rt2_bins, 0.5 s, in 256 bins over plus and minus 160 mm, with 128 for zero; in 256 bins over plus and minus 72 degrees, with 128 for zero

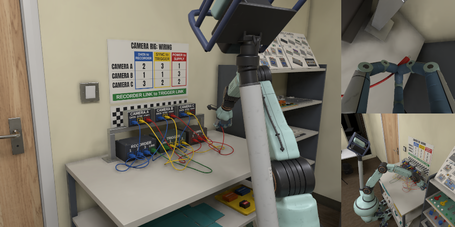R 575 -361 927, 50 -25 -83, -1 -96 29, 2, tips 0 -9 133, 7 4 130, -8 6 133. Base. Camera -403 773 1296, 77 -61 -20, -62 -79 0

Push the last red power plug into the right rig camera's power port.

0 119 189 192 128 126 150 255 128 129 127 126 127 127 129 127 127 128 128 128
